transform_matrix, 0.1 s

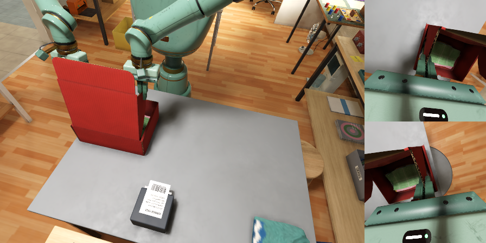R 504 -193 262, 19 2 -98, 4 -100 -1, 3. L 467 64 263, 19 2 -98, 23 -97 2, 3. Base. Camera 917 349 784, -60 -17 -79, -35 94 6
right matrix: 0.981 0.037 0.189 0.504 0.034 -0.999 0.017 -0.193 0.190 -0.010 -0.982 0.262; gripper: 0.003
left matrix: 0.955 0.230 0.186 0.467 0.230 -0.973 0.025 0.064 0.187 0.019 -0.982 0.263; gripper: 0.003
base: 0.000 0.000 0.000

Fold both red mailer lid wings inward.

right matrix: 0.960 0.038 0.277 0.490 0.030 -0.999 0.034 -0.194 0.278 -0.024 -0.960 0.252; gripper: 0.004
left matrix: 0.936 0.228 0.270 0.453 0.227 -0.973 0.034 0.063 0.270 0.029 -0.962 0.253; gripper: 0.004
